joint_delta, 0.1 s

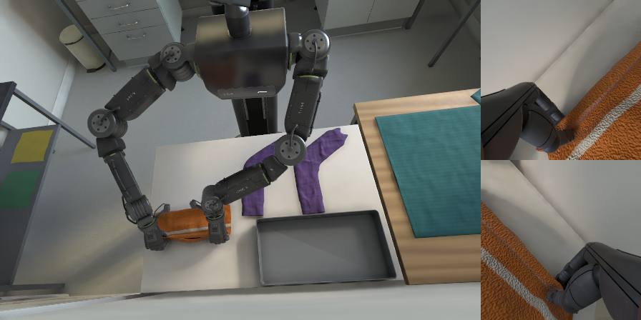R joints 72 57 -101 81 67 -29 27, 587 -332 14, -2 0 -100, 98 21 -2, 1, tips 12 23 104, 16 36 103, 4 37 104, -10 38 102, -23 40 92. L joints 66 -9 -95 58 34 -67 81, 565 -132 14, -2 0 -100, -100 0 2, 1, tips 12 -24 104, 15 -38 104, 4 -37 105, -11 -38 103, -23 -40 91. Torso joints 730. Base. Camera 694 83 959, -42 -13 -90, -3 99 -13

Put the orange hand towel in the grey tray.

R518525508541492474510499t502518495i500493497m500496498r500500500l500500500 L517515511547505466506499t502484496i502508496m500504497r500500500 B500500500
